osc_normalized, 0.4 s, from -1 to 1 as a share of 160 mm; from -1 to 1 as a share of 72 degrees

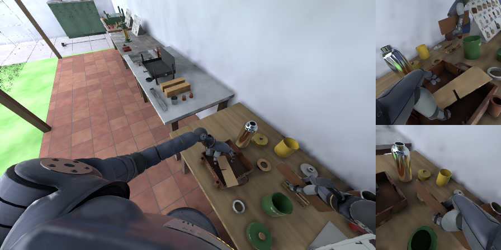R 416 -319 152, -5 32 -95, 96 -25 -13, 0, tips 19 45 124, 23 55 126, 5 46 122, -10 44 56, -22 42 50. L 468 -32 63, -21 -29 -93, -52 84 -14, 76, tips 15 -1 125, 24 -92 126, 6 -93 125, -10 -40 67, -22 -39 60. Base. Head 24 50. Camera 121 30 717, 59 26 -77, 40 -92 0

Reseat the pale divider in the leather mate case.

[0.000, 0.000, 0.000, 0.000, 0.000, 0.000, 0.99, 0.000, 0.000, 0.000, 0.000, 0.000, 0.000, 0.000, 0.000, 0.000, 0.000, 0.000, 0.000, 0.000, 0.000, 0.000, -0.026, -0.037, -0.127, 0.004, 0.003, 0.000, -0.58, 0.000, 0.000, 0.000, 0.000, 0.000, 0.000, 0.000, 0.000, 0.000, 0.000, 0.000, 0.000, 0.000, 0.000, 0.000, 0.000, 0.000, 0.000, 0.000, 0.000]
